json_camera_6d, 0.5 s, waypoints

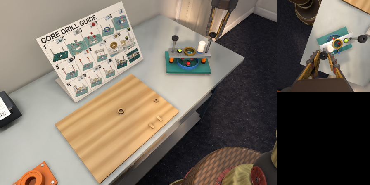R 333 -268 852, 0 63 78, -93 -29 23, 30. Camera 700, -1 -62 -78
{"arm": {"position": [0.333, -0.268, 0.852], "rotation": [-0.372, 0.723, -0.582, -0.928, -0.290, 0.233], "gripper": 0.030}}

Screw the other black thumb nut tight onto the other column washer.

{"arm": {"position": [0.331, -0.266, 0.855], "rotation": [-0.372, 0.723, -0.582, -0.928, -0.290, 0.233], "gripper": 0.020}}
